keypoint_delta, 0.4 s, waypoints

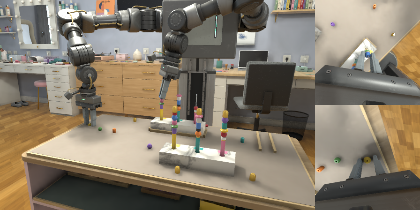R -290 329 960, 0 100 1, -84 0 55, 32. L 20 198 919, -25 97 -5, -19 0 98, 16. Base. Camera 355, 0 25 97, 100 0 0

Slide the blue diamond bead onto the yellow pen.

R500501500487499508514500491 L500501500498499512503499487 B500500500
